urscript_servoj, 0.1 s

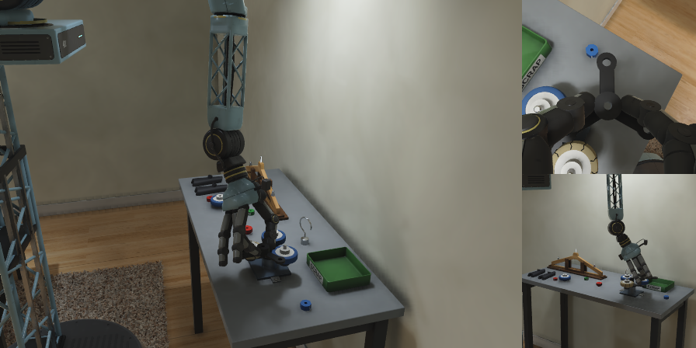R joints 9 77 -10 106 32 -29 103, 631 -299 143, 28 -47 -84, -82 -57 4, 26, tips 0 -27 176, 30 108 170, 0 23 178, -30 107 170. Torso joints 888. Camera 447 -1281 743, 17 91 -38, 98 -18 1
servoj([0.1645, 1.3419, -0.1741, 1.8516, 0.5512, -0.5086, 1.8044])
rq_move(211)
set_thumb([0.000, -0.027, 0.176])
set_index([0.030, 0.108, 0.170])
set_middle([0.000, 0.023, 0.178])
set_ring([-0.030, 0.107, 0.170])
set_torso([0.888])

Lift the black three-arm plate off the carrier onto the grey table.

servoj([0.2516, 1.4235, -0.1604, 1.7867, 0.4507, -0.5544, 1.8339])
rq_move(236)
set_thumb([0.000, -0.023, 0.175])
set_middle([0.000, 0.017, 0.176])
